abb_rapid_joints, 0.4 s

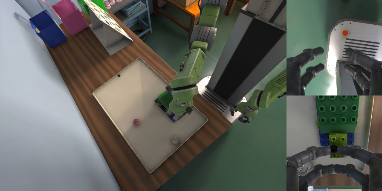R joints -28 -12 65 59 121 146 -29, 451 -4 839, 0 0 -100, -100 5 0, 10, tips 19 -13 131, 18 13 131, -18 6 129, -18 -6 129. L joints -7 -40 -9 112 159 74 -98, 124 192 559, 0 0 -100, 11 -99 0, 40, tips 18 28 146, 18 -28 146, -18 -28 146, -18 28 146. Torso joints 662. Base. Camera 640 134 1516, -16 -43 -89, -76 62 -17
T_ROB_R: MoveAbsJ [-27.5,-11.8,65.0,58.6,121.4,146.1,-28.5], vmax, fine, tool0;
T_ROB_R: g_MoveTo 9.5;
T_ROB_R: Set_thumb [18.5,-12.8,131.0];
T_ROB_R: Set_index [18.4,12.7,130.7];
T_ROB_R: Set_middle [-18.4,5.9,129.3];
T_ROB_R: Set_ring [-18.4,-5.9,129.3];
T_ROB_L: MoveAbsJ [-6.6,-40.2,-8.7,111.8,159.4,74.2,-97.9], vmax, fine, tool0;
T_ROB_L: g_MoveTo 39.6;
T_ROB_L: Set_thumb [18.4,27.9,146.2];
T_ROB_L: Set_index [18.4,-27.7,146.4];
T_ROB_L: Set_middle [-18.4,-27.7,146.4];
T_ROB_L: Set_ring [-18.4,27.7,146.4];
Set_torso [661.6];
Set_base [0.0,0.0,0.0];

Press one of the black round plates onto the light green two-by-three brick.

T_ROB_R: MoveAbsJ [-27.5,-11.4,62.9,59.4,122.7,144.4,-27.3], vmax, fine, tool0;
T_ROB_R: g_MoveTo 0.0;
T_ROB_R: Set_thumb [18.5,-4.9,126.1];
T_ROB_R: Set_index [18.4,0.7,123.9];
T_ROB_R: Set_middle [-18.4,-2.0,124.4];
T_ROB_R: Set_ring [-18.4,2.1,124.4];
T_ROB_L: MoveAbsJ [-6.6,-40.1,-8.6,111.8,159.3,74.3,-97.9], vmax, fine, tool0;
T_ROB_L: g_MoveTo 40.1;
T_ROB_L: Set_thumb [18.4,28.2,146.2];
T_ROB_L: Set_index [18.4,-28.2,146.4];
T_ROB_L: Set_middle [-18.4,-28.2,146.4];
T_ROB_L: Set_ring [-18.4,28.2,146.4];
